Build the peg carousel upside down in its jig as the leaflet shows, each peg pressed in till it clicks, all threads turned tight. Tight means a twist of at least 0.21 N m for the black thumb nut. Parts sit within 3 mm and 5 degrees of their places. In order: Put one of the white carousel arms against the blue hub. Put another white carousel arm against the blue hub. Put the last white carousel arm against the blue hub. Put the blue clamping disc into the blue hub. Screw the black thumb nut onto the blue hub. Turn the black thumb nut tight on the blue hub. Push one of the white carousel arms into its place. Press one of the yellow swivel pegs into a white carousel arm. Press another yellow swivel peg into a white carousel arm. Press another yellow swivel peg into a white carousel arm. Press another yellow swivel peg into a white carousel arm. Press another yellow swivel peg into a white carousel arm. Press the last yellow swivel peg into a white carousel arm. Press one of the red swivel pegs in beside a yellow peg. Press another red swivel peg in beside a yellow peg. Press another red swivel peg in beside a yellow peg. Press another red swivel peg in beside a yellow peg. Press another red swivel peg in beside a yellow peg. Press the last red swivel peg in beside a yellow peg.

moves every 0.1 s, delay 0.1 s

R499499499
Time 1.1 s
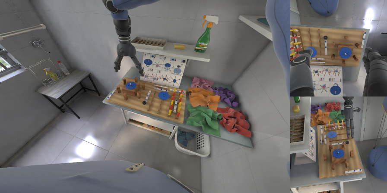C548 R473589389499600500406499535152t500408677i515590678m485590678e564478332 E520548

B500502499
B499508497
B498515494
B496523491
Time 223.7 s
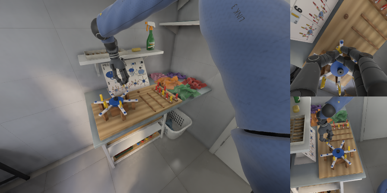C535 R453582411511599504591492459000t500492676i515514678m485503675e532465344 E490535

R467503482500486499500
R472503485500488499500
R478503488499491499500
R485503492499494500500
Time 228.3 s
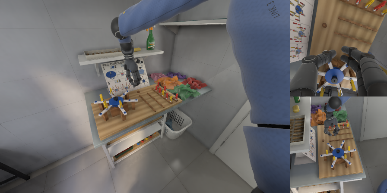C535 R481584411508600502566496425013t500481677i515518678m485517678e559465347 E490535

R560512512499527501500e548518507
R559511512499526501500e547518504
R558510512500526500500e545518503
R556509512499525500500e540517502
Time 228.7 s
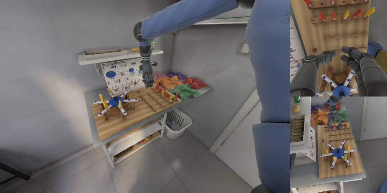C535 R507589417505600498533496406013t500481677i515518678m485517678e581471349 E490535

R550509510499522500500e534516501
R543509509499519500500e528515501
R535510507500516499500
R527511505500513499500
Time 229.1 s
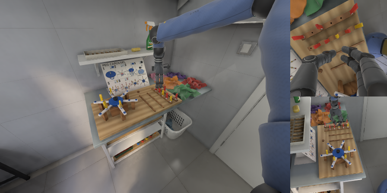C535 R527593421504600495502495400013t500481677i515518678m485517678e597477349 E490535

R519511503500509499500
R512509502500505500500
R506506501500503500500
R502503500
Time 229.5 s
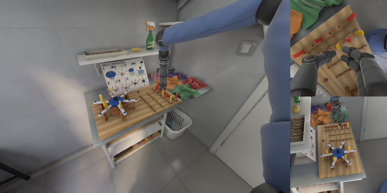C535 R535598423503600494490494401013t500481677i515518678m485517678e603482349 E490535

hold
hold
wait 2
R499502499500499500500
R499506500500498500500
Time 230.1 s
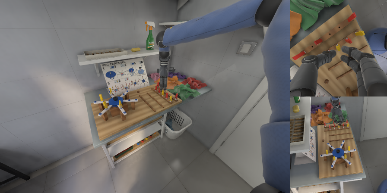C535 R535599423503600494489494401013t500481677i515518678m485517678e604483349 E490535

R499509500
R499510499
R499509498
R500507498
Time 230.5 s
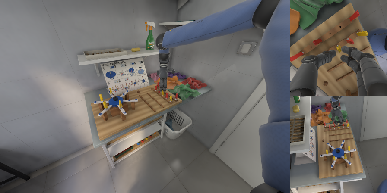C535 R535603423504600494491494401013t500481677i515518678m485517678e604485351 E490535

R500504499
R499502499
hold
hold
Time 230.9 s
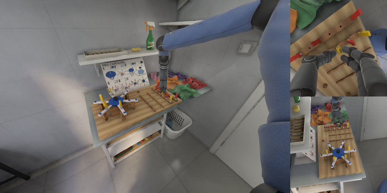C535 R535606423503600494491494401013t500481677i515518678m485517678e604486351 E490535

hold
Rt500505500i500494500m500495500
hold
Rt500505500m500495500
Rt500505500i500494500m500494500
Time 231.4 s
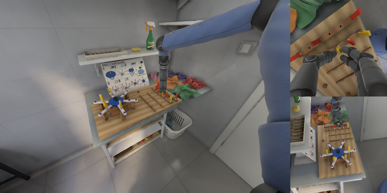C535 R535606423503600494491494401007t500485677i515514678m485514678e604486351 E490535

Rt500501500i500499500m500494500
Rt500501499i500498499m500499499
Rt500508496i500493496m500496497
Rt500515493i500487494m500492495
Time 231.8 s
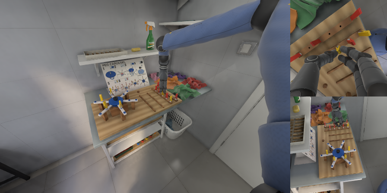C535 R535606423503600494491494401002t500486677i515513679m485508678e604486352 E490535

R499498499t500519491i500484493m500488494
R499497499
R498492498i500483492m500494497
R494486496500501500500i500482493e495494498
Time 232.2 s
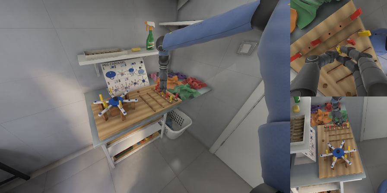C535 R535606423503600494491494401000t500490675i515513678m485502674e604486351 E490535

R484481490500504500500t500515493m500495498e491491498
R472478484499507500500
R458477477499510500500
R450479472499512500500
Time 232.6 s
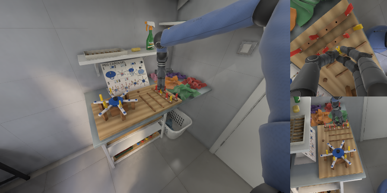C535 R529599420503600493486494401000t500490675i515513679m485502674e601482350 E490535

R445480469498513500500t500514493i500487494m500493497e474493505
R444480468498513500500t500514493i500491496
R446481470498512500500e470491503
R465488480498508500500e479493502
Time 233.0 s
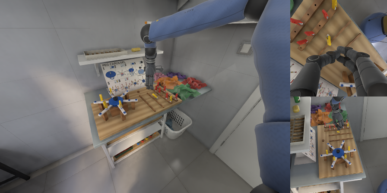C535 R507591408502600492468493406000t500494674i515504676m485503675e592479351 E490535

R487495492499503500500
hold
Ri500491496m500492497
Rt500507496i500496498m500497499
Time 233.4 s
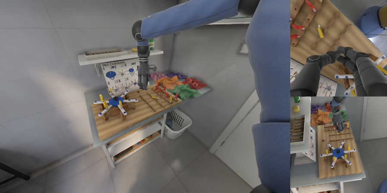C535 R498588403502599490461492408000t500494674i515504676m485503675e586476351 E490535

R499498499t500501499i500501500m500501501
R499497498t500499500i500502501m500503502
R499495499t500495501i500506501m500507502
R499492499t500489502i500511502m500513503
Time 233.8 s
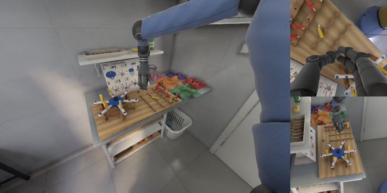C535 R498588403501599490461491408000t500492674i515506676m485505676e586476351 E490535

R500489499t500486502i500514502m500515502
R500487499i500511501m500511501
R500485499500499500500i500506500
R500483500500498499500m500502500e494490494
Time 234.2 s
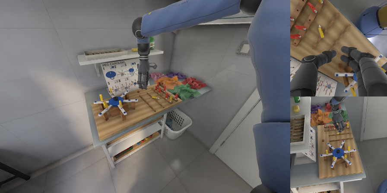C535 R498584403501599490461491408016t500480676i515518678m485518678e586475350 E490535

R501483501500495499500t500501500m500499500e488481489
R502484502500492499500t500501500m500499500e485478486
R504484502500488499500e485481488
R506486503500485498500
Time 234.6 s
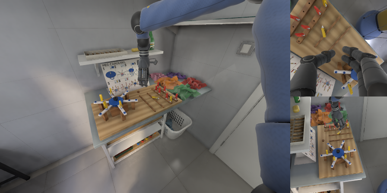C535 R499578404503599490468491406018t500479677i515520678m485520678e583467345 E490535

R508490506499482498500
R510492507499480498500
R511494508498477497500
R511495507498475497500
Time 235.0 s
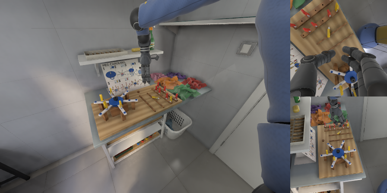C535 R503574407507599490493491401018t500479677i515520678m485519678e577462342 E490535

R511497508497473496500e474489493
R511498508497471496500e476493497
R510501507496469496500
R511503507494468496500
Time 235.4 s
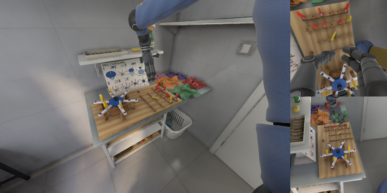C535 R508573410516598490531486406018t500479677i515520678m485519678e568457339 E490535

R511504507493467496500
R509505507493467496500
R507508505492466496500
R505511503490465495500e472505505
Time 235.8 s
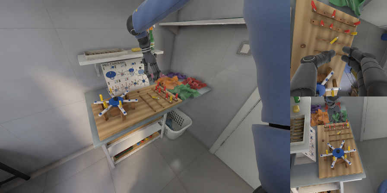C535 R513575414525596491569475432018t500479677i515520678m485519678e558455337 E490535

R504513502489465495500e477511511
R503514502489467496500e482514513
R501515501488468496500e482515512
R499515499488469496500e480515512
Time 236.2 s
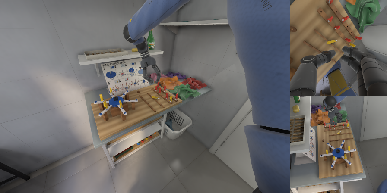C535 R516581416535593491591464478018t500479677i515520678m485519678e549457340 E490535

R498514499488470496500e480515512
R498515498487472496500e481516513
R499515498487474496500e482516513
R499515499488476496500e483516512
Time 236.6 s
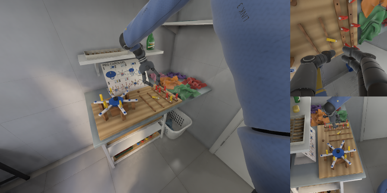C535 R516587416544589492588459526018t500479677i515520678m485519678e541462344 E490535

R499515499489478496500e485516512
R498515499489480497500e486516511
R499515498490483497500e488516511
R499515499492486498500e489516510
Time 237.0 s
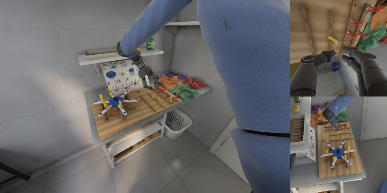C535 R516594416551586492571463559018t500479677i515520678m485519678e536468348 E490535

R499515499493488498500e491515510
R499514499494491498500e492515510
R499513499496494499500
R499514499498496499500
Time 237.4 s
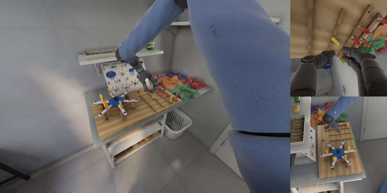C535 R516601416555583493558468575018t500479677i515520678m485519678e533472351 E490535

R500513498
R499511498
R499509499
R499507499
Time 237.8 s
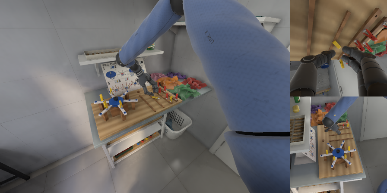C535 R516607416556583493555469577018t500479677i515520678m485519678e532476353 E490535

R499505499
R500503499
hold
hold
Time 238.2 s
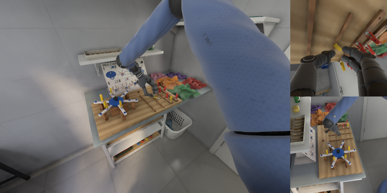C535 R516610416556583493555469577018t500479677i515520678m485519678e532478354 E490535

R499498499
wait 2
Rm500505500
Rm500511500
hold
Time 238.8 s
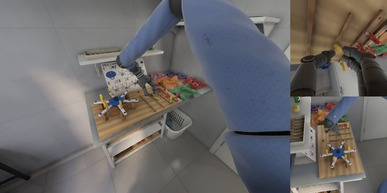C535 R516610416556583493555469577018t500479677i515520678m485520678e532478354 E490535

hold
hold
hold
hold
hold
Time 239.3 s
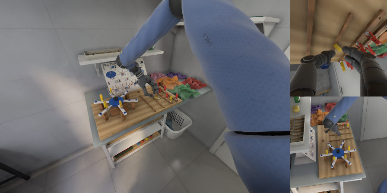C535 R516610416556583493555469577023t500479677i515520678m485530678e532478354 E490535

hold
R500502496498497501500
R501506494497495501500
R501508495498496501500
R500509497
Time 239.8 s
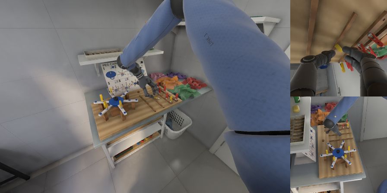C535 R516612415555583493552472581023t500479677i515520678m485530678e533478355 E490535

R499508499
R499506499
R499504499501500501500
R499504499
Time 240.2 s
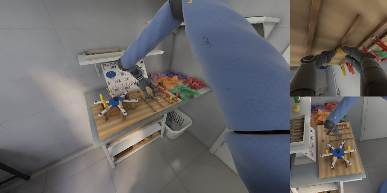C535 R516616414555583493552472581023t500479677i515520678m485530678e534480356 E490535

R500503499
hold
R500502499
hold
hold
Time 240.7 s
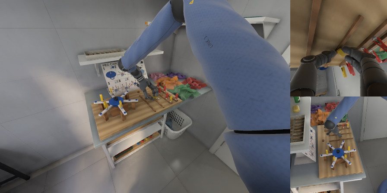C535 R516617415554584494552472581022t500480676i515520678m485530678e535480357 E490535

hold
hold
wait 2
Rt500497501i500487495
Rt500514497
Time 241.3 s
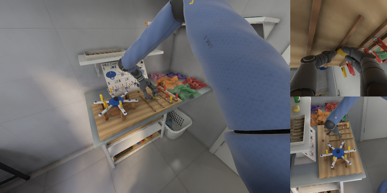C535 R516617415554584494552473581022t500480676i515520678m485530678e535480357 E490535

Rt500517494i500487495
Ri500487494
hold
hold
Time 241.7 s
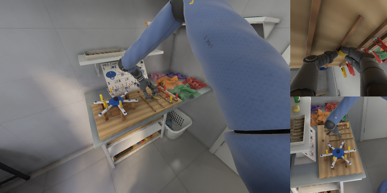C535 R516617415554584494552472581012t500488674i515515676m485530678e535480357 E490535

Rt500509496
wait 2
R499498499
R499496499
R499493499
R499490498
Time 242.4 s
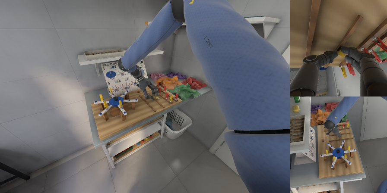C535 R516616415554584494552472581012t500488674i515515675m485530678e535480357 E490535

R499487498
R499486498
R500486499
R500488499
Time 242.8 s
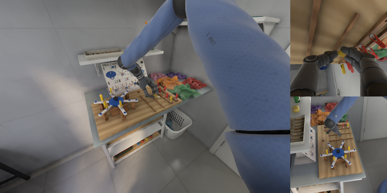C535 R516612414554584494552472581012t500488674i515515675m485530678e535477355 E490535

R499493499
hold
hold
hold
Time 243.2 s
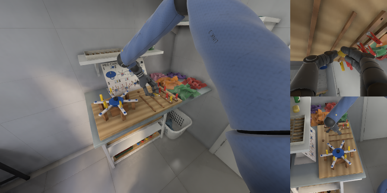C535 R516609414554584494552472581012t500488674i515515675m485530678e535476354 E490535

hold
R499494499
R499490499
R499486499
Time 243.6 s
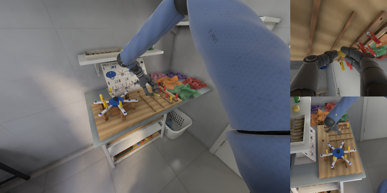C535 R516608414554584494552472581012t500488674i515515675m485530678e535475353 E490535

R499484499
R500481499501500500500
R500480499
R500480498502501501500e500488490
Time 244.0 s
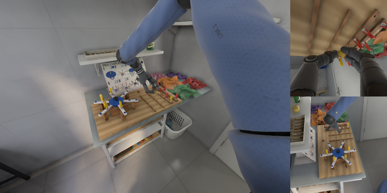C535 R516601414554584495552472580012t500488674i515515675m485530678e536471350 E490535

R499480499503502503500e503486489
R500479498504503504500e508484488
R500479499505503505500e516485490
R500479499506504506500e524487492
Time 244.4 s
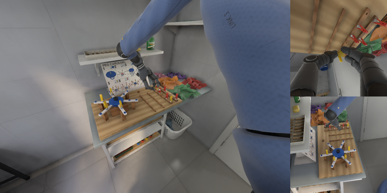C535 R516594414550586497556470578012t500488674i515515675m485530678e538465346 E490535

R500480499506504508500e531489493
R501480498507505509500
R501479498508505509500
R501480498508506510500e549497496
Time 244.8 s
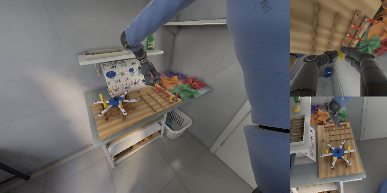C535 R516585414540592503564470571012t500488674i515515675m485530678e550458341 E490535

R502480499509507511500e554500496
R505481499509507513500
R507481499509507513500
R510483501509508514500
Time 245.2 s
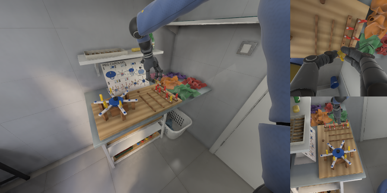C535 R518577415523596513577474559012t500488674i515515675m485530678e577456336 E490535

R512486502509508515500e566514494
R515490503509508515500e570520493
R517493503509508516500
R518496503508508516500
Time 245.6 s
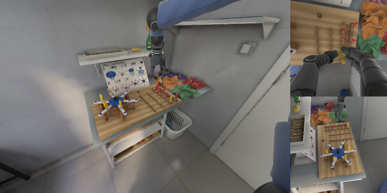C535 R523573417507597523586483547012t500488674i515515675m485530678e598460333 E490535

R517497503507508516500
R517501503506508516500e563538491
R518503503506508516500e566549494
R517506503506507516500e563557495
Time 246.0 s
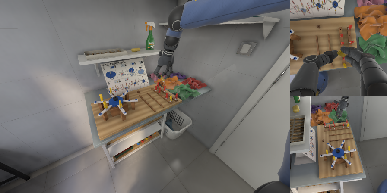C535 R530573419488594533593500536012t500488674i515515675m485530678e624471328 E490535

R514509503506506515500e557557494
R512512502505506514500e548551491
R509513501504506513500
R506516499503505513500
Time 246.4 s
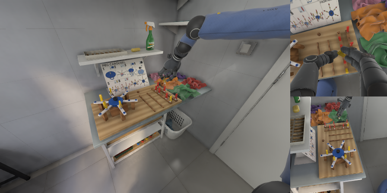C535 R535578420473587541595517527012t500488674i515515675m485530678e646492325 E490535

R503517499503504512500
R502518499503504510500
R500518499503503509500
R499518498502502508500
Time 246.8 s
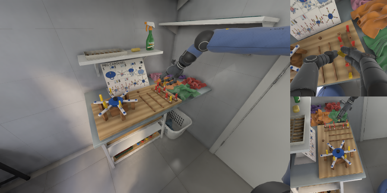C535 R537585421463580547593531522012t500488674i515515675m485530678e657506321 E490535

R499518498501502507500
R500517499501502505500e509517496
R500517499
R499516499501500501500
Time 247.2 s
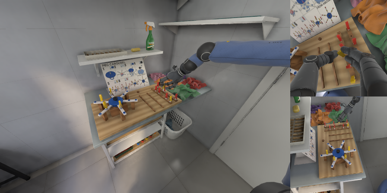C535 R537593421458576549590538520012t500488674i515515675m485530678e662514319 E490535

R499515499
R500512499
R499510498
R499507498
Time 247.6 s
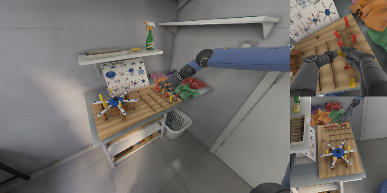C535 R537600421457576549590538520012t500488674i515515675m485530678e663518320 E490535

R499505499
hold
R499500499
hold
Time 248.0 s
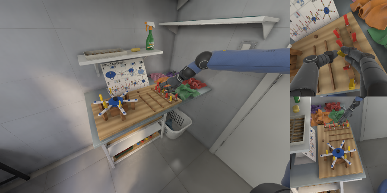C535 R537602421457576549590538520012t500488674i515515675m485530678e663519320 E490535

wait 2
R500501499
R500503500501500499500
R500502500e502508501
hold
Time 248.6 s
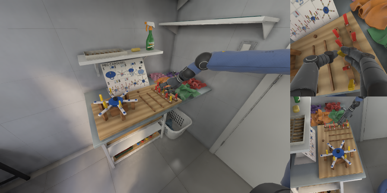C535 R537604421458576550590537520012t500488674i515515675m485530678e663520321 E490535

hold
hold
R499499499
R499500499
R499502498
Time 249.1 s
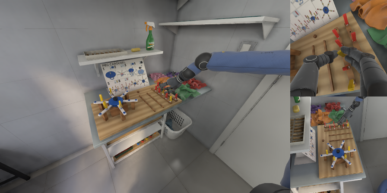C535 R537604421458575550591537520012t500488674i515515675m485530678e664521321 E490535

R499502498
R500502499
R500502499
R499502499
